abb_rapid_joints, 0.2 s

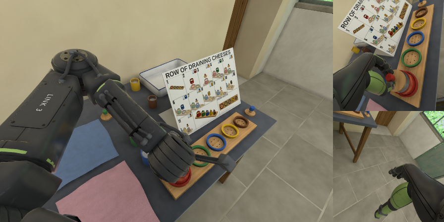R joints -44 40 92 114 87 -99 -26, 156 -569 190, 0 0 -100, 100 0 0, 96, tips 15 -12 123, 21 106 124, 4 106 125, -13 107 122, -28 104 102. L joints 95 23 -101 140 56 -103 125, 330 57 138, 0 0 -100, -99 -15 0, 15, tips 15 -31 124, 24 -61 125, 6 -61 125, -10 -42 56, -22 -42 51. Torso joints 403. Base. Head 18 45. Camera 97 23 575, 67 22 -71, 31 -95 0
T_ROB_R: MoveAbsJ [-44.5,40.1,91.8,114.4,87.1,-99.4,-25.8], vmax, fine, tool0;
T_ROB_R: g_MoveTo 96.0;
T_ROB_R: Set_thumb [14.9,-12.0,123.1];
T_ROB_R: Set_index [21.1,105.6,124.2];
T_ROB_R: Set_middle [3.9,106.3,125.3];
T_ROB_R: Set_ring [-12.6,106.7,121.6];
T_ROB_R: Set_little [-28.2,104.3,102.2];
T_ROB_L: MoveAbsJ [94.7,22.6,-101.2,140.0,55.7,-102.7,125.3], vmax, fine, tool0;
T_ROB_L: g_MoveTo 15.0;
T_ROB_L: Set_thumb [15.1,-31.4,123.8];
T_ROB_L: Set_index [23.6,-61.4,125.2];
T_ROB_L: Set_middle [6.3,-61.4,124.6];
T_ROB_L: Set_ring [-10.4,-42.0,56.1];
T_ROB_L: Set_little [-22.0,-41.6,50.8];
Set_torso [403.3];
Set_base [0.0,0.0,0.0];
Set_head [18.0,44.9];

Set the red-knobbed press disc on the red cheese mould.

T_ROB_R: MoveAbsJ [-44.4,40.0,91.6,114.5,86.9,-99.2,-25.9], vmax, fine, tool0;
T_ROB_L: MoveAbsJ [95.8,22.0,-103.6,139.6,55.1,-100.8,126.4], vmax, fine, tool0;
T_ROB_L: g_MoveTo 0.1;
T_ROB_L: Set_thumb [16.1,-41.3,120.8];
T_ROB_L: Set_index [22.6,-55.8,123.4];
T_ROB_L: Set_middle [6.1,-56.9,122.7];
T_ROB_L: Set_ring [-10.7,-42.2,56.0];
T_ROB_L: Set_little [-21.3,-40.8,51.4];
Set_torso [404.9];
